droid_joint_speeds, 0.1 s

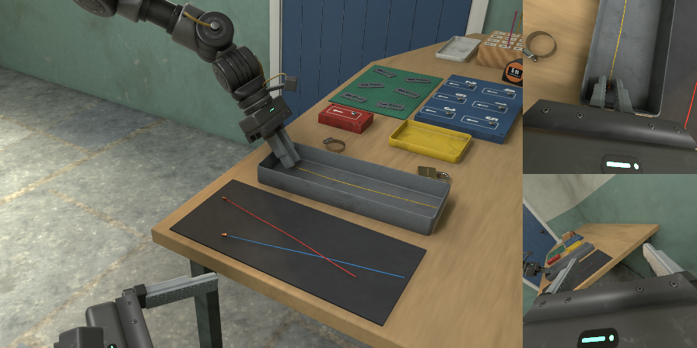R joints -32 41 -17 102 27 16 -134, 391 -411 161, 98 15 -9, 13 -97 -19, 110. L joints 41 12 -56 45 -33 -16 -145, 639 94 19, 40 -44 -81, -74 -68 0, 15. Torso joints 930. Camera 330 -739 556, 24 81 -54, 96 -29 -1

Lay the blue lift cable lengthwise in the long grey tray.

[0.00, 0.00, 0.00, 0.01, 0.00, 0.00, -0.01, 0.00, -0.05, 0.25, 0.10, 0.75, -0.22, -0.42, 0.31, 0.86, 0.001]
